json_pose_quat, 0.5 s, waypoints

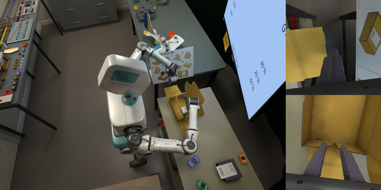R 477 -52 78, 1 3 -100, 100 7 1, 34. L 447 318 34, -1 8 -100, -8 99 8, 0. Base. Camera 106 -502 1303, 5 51 -86, 98 -20 -7
{"right": {"position": [0.477, -0.052, 0.078], "rotation": [0.006, -0.681, -0.733, -0.012], "gripper": 0.034}, "left": {"position": [0.447, 0.318, 0.034], "rotation": [0.001, 0.040, -0.998, -0.041], "gripper": 0.000}, "base": [0.000, 0.000, 0.000]}

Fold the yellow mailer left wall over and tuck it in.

{"right": {"position": [0.475, -0.053, 0.063], "rotation": [0.009, -0.681, -0.733, -0.005], "gripper": 0.038}, "left": {"position": [0.449, 0.315, 0.008], "rotation": [0.001, 0.040, -0.999, -0.013]}, "base": [0.000, 0.000, 0.001]}
